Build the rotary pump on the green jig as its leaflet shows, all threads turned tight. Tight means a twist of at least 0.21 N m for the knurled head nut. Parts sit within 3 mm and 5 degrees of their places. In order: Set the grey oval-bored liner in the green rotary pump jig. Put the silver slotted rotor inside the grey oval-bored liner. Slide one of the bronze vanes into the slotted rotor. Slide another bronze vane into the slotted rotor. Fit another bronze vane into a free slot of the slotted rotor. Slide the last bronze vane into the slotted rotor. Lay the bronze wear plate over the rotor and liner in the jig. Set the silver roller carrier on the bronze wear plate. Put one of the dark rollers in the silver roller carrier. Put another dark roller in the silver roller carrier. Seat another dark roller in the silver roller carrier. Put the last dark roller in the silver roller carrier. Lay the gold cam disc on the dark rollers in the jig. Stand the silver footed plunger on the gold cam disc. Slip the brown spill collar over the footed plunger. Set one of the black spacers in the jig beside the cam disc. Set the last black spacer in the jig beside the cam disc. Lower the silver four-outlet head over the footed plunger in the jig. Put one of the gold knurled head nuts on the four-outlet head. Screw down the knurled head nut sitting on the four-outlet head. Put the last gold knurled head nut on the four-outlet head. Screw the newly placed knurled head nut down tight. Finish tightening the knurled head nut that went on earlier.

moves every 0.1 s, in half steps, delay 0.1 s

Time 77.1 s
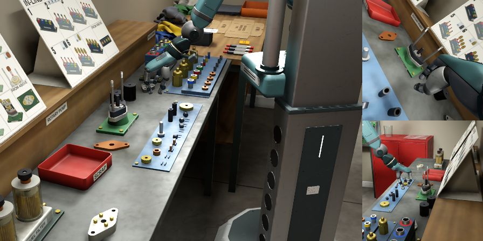C525 R482643613495600502401495484007t515531625i515563626m507543574e561519626

hold
hold
R500500500 B498500499
B491500496
B482500492
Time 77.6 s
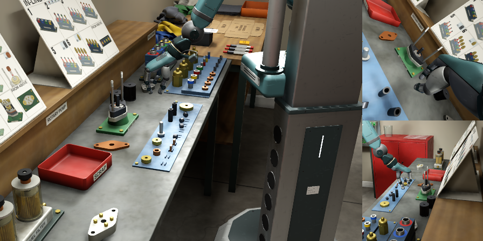C525 R482643613495600502401495484007t515531625i515563626m507543574e561519626

B472500489
B463500485
B454501481
B447501478
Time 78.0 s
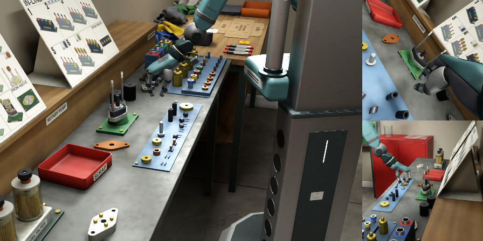C525 R484643607495600503401495487007t515531625i515563626m507543574e563519617

R500500500 B440501477
B435501475
B432502472
B430502471
